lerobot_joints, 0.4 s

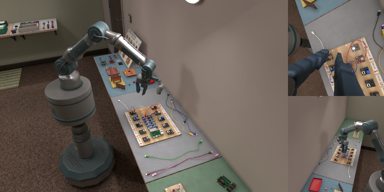R joints 61 43 85 12 68 85, 343 -476 180, 4 31 -95, 47 -84 -26, 22. Torso joints 221. Base. Camera -499 -1428 1063, 54 60 -58, 73 -68 -3
{"j1.pos": 61.4, "j2.pos": 43.2, "j3.pos": 84.5, "j4.pos": 11.6, "j5.pos": 67.5, "j6.pos": 84.8, "grip.pos": 24, "t1.pos": 221.4, "forward.pos": 0.0, "left.pos": 0.0, "turn_left.pos": 0.0}

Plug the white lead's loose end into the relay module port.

{"j1.pos": 63.9, "j2.pos": 42.3, "j3.pos": 90.4, "j4.pos": 20.8, "j5.pos": 70.7, "j6.pos": 64.1, "grip.pos": 24, "t1.pos": 221.4, "forward.pos": 0.0, "left.pos": 0.1, "turn_left.pos": 0.0}
